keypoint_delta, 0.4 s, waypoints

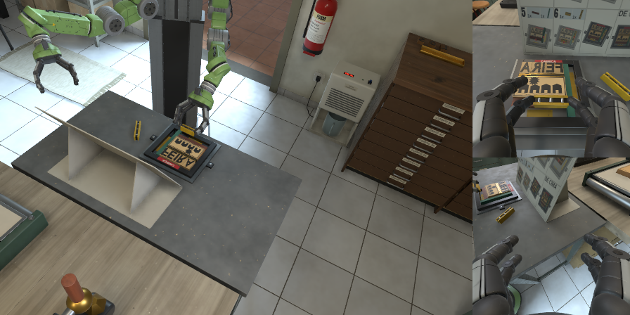R -540 869 1063, 44 60 -67, -83 0 -55, 104, tips 18 -60 147, 18 60 147, -18 59 147, -18 -60 147. L -56 917 957, -37 58 -72, -89 0 46, 74, tips 18 45 147, 18 -45 147, -18 -35 147, -18 35 147. Base. Camera 1007, 10 74 67, 99 -14 0

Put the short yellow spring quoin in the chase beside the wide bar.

R500500500504500503496500498t500499500i500500500m500500500r500500500 L527500499498500501506499498t500500500i500500500m500521496r500479496 B500500500
